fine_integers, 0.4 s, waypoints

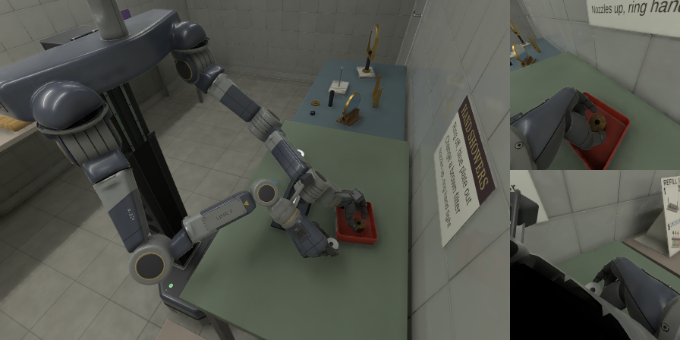R 616 -81 72, 48 42 -77, 66 -75 0, 18, tips 15 24 124, 14 69 125, 6 44 64, -10 41 57, -21 41 52. L 682 47 40, 46 -17 -87, -34 -94 0, 26, tips 14 -18 124, 14 -74 126, 7 -44 63, -10 -43 56, -22 -42 51. Base. Camera 602 -474 702, -32 65 -69, 92 38 -6
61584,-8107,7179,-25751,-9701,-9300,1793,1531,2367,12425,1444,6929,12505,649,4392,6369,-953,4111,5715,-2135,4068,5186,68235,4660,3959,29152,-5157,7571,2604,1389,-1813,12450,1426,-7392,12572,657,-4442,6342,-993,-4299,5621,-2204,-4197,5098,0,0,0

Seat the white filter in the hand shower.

56817,607,9208,-24401,-11742,-8797,333,1744,4845,11726,1863,4573,11736,648,4495,6302,-1054,4209,5630,-2100,4072,5168,67092,5747,9020,28818,-6526,7085,3527,1498,-1210,12443,1530,-8114,12567,656,-4359,7393,-985,-4056,6079,-2090,-3899,5841,8,0,0
